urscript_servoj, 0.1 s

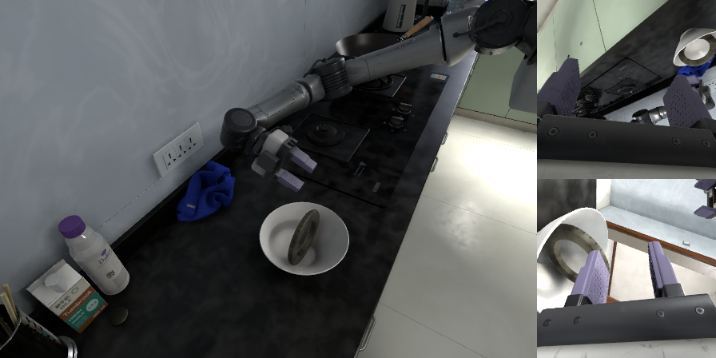R joints 29 63 -20 71 131 -101 -21, 465 -476 177, -4 92 -39, -35 35 87, 46. L joints 72 22 -62 110 88 -88 121, 450 -16 266, -6 -45 -89, 63 -71 32, 94. Torso joints 327. Base. Camera 901 -256 630, -59 -42 -69, -54 84 -5
servoj([0.5049, 1.0929, -0.3438, 1.2424, 2.2866, -1.7612, -0.3638]) # right
rq_move(130) # right
servoj([1.2582, 0.3919, -1.0849, 1.9164, 1.5298, -1.5445, 2.1107]) # left
rq_move(0) # left
set_torso([0.327])
set_base([0.000, 0.000, 0.0000])

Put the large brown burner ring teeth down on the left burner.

servoj([0.5749, 1.0244, -0.3829, 1.1075, 2.3026, -1.8017, -0.2665]) # right
set_base([0.000, 0.000, -0.0001])
